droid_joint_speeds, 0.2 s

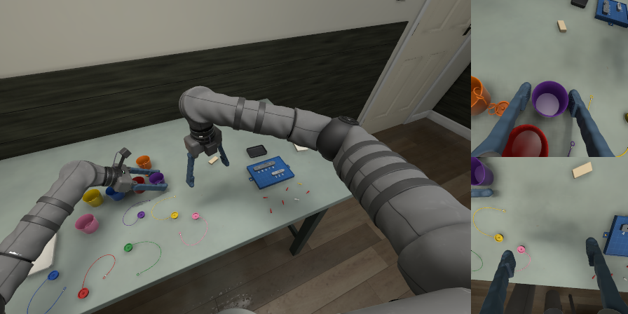R joints 76 14 -78 87 116 -120 82, 534 0 137, 0 0 -100, 48 -88 0, 124. L joints 31 38 -32 82 104 -72 -35, 619 196 27, 32 -68 -66, -91 -42 0, 65. Camera 99 -14 648, 68 -12 -72, -17 -98 0

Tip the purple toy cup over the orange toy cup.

[0.00, 0.00, 0.00, 0.00, 0.00, 0.00, 0.00, 0.00, 0.00, 0.00, 0.00, 0.00, 0.00, 0.00, 0.00, 0.39]
